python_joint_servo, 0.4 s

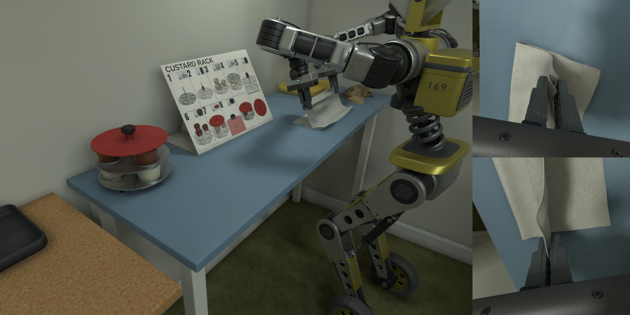R joints 108 35 -117 95 -63 87 -48, 400 -174 73, -33 -6 -94, 93 17 -34, 2. L joints 107 31 -113 105 -59 77 -15, 350 96 73, -34 -6 -94, 92 17 -34, 10. Torso joints 351. Base. Camera -344 1077 463, 66 -59 -46, -66 -75 0
right.servo_j([1.880, 0.603, -2.048, 1.665, -1.096, 1.511, -0.830])
right.gripper.move(0.002)
left.servo_j([1.861, 0.540, -1.980, 1.835, -1.037, 1.344, -0.269])
left.gripper.move(0.010)
torso.move(0.351)
base.move(0.000, 0.000, 0.000)

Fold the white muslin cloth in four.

right.servo_j([1.983, 0.688, -2.050, 1.843, -1.107, 1.481, -0.743])
right.gripper.move(0.000)
left.servo_j([1.972, 0.559, -1.982, 1.997, -1.049, 1.296, -0.142])
left.gripper.move(0.005)
